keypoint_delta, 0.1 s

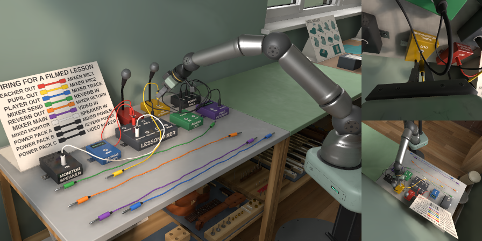R -75 596 1499, -60 76 24, -37 0 -93, 12. Base. Camera 687, 1 43 90, 100 -3 0

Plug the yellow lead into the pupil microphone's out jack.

R500505500496500489504500511 B500500500
